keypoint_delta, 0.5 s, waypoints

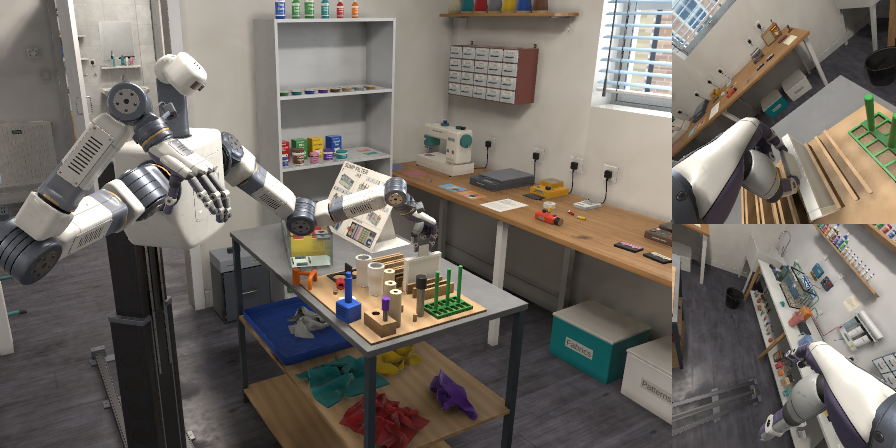R -262 344 1079, 0 100 0, 97 0 -26, 96, tips 15 -12 123, 21 106 124, 4 106 125, -13 107 122, -28 104 102. L 279 711 1837, 0 100 0, -88 0 -48, 23, tips 15 -18 124, 15 -69 125, 6 -43 72, -10 -40 65, -21 -39 58. Base. Camera 869, 0 33 95, 100 1 0

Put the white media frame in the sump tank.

R500500500 L486429515514500507487500492t501487498i501511498m500500494r500500494l501500496 B500500500
